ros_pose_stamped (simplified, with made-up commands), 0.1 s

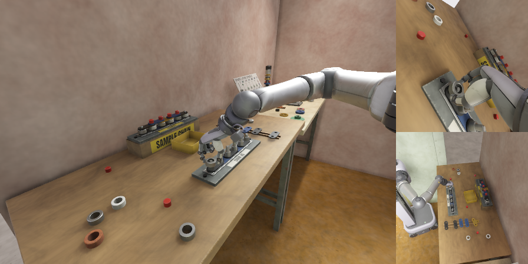R 465 -206 51, 0 0 -100, 100 1 0, 17, tips 12 18 104, 13 59 105, 5 38 53, -8 36 47. Base. Camera 288 235 340, 40 -83 -38, -91 -41 -6
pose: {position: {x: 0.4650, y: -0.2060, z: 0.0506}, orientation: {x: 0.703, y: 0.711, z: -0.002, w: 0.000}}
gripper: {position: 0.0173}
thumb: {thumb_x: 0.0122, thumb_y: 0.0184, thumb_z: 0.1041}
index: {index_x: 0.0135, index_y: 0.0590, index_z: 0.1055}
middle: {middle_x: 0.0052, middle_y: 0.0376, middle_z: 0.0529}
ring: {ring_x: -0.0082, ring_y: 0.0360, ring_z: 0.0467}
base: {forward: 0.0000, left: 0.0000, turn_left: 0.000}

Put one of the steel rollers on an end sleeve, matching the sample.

pose: {position: {x: 0.4643, y: -0.2063, z: 0.0444}, orientation: {x: 0.704, y: 0.711, z: -0.001, w: 0.000}}
gripper: {position: 0.0023}
thumb: {thumb_x: 0.0138, thumb_y: 0.0324, thumb_z: 0.1011}
index: {index_x: 0.0148, index_y: 0.0443, index_z: 0.1013}
middle: {middle_x: 0.0052, middle_y: 0.0376, middle_z: 0.0528}
